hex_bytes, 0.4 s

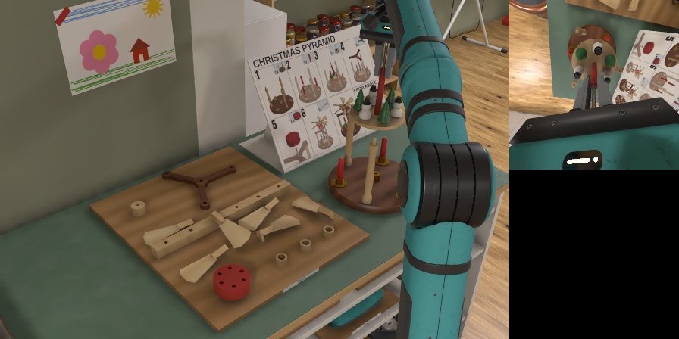R 282 535 1217, -1 100 0, -89 -1 45, 13. Camera 848, 0 55 84, 100 0 0

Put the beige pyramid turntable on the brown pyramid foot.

7DD7D6BDF80C802800FFF
